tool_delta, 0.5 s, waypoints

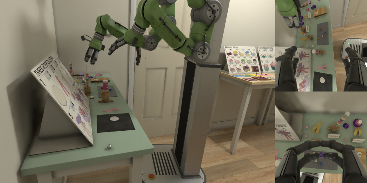R -283 197 1032, -37 92 -14, -35 0 94, 0, tips 18 -8 131, 18 5 130, -18 13 130, -18 -13 130. L -61 125 890, -41 82 41, 91 34 23, 126, tips 18 74 147, 18 -74 147, -18 -74 147, -18 74 147. Base. Camera 378, 1 33 94, 100 -4 0

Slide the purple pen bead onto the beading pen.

R526465501506501489500t500502499i500497498m500498499r500502499 L500500500
